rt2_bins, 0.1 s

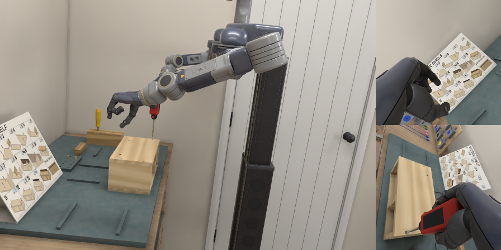R 349 -179 331, 7 3 -100, 49 87 6, 34, tips -2 21 122, 23 66 125, 6 74 127, -13 65 123, -28 64 110. L 435 313 372, 40 -12 -91, -86 30 -42, 22, tips 15 -21 124, 15 -73 125, 7 -43 74, -10 -40 66, -21 -39 59. Base. Camera 209 1471 678, -1 -97 -25, -99 -2 10

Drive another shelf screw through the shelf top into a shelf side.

0 128 128 127 128 128 128 204 126 132 126 128 126 127 128 128 128 128 127 128 128 128 128 128 128 128 128 128 128 196 128 128 128 128 128 128 128 128 128 128 128 128 128 128 128 128 128 128
